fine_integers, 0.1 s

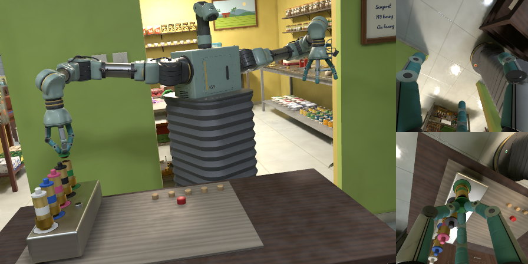R 94 -717 238, 0 0 -100, 58 82 0, 10, tips 0 -13 146, 12 7 146, -11 6 146. L 304 439 338, 0 0 -100, 53 -85 0, 142, tips 0 82 147, 71 -41 147, -71 -41 147. Base. Camera 1424 -1038 561, -80 55 -23, 58 81 -10
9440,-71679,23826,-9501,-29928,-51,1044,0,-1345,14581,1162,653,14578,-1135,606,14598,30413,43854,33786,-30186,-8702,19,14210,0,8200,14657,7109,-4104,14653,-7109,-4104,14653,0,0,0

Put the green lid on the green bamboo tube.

9526,-71622,23009,-9499,-29931,-37,0,0,-401,14084,-122,-31,13884,154,-110,13820,30397,43866,33791,-30188,-8705,0,14210,0,8202,14656,7110,-4105,14652,-7110,-4104,14652,-2,1,1
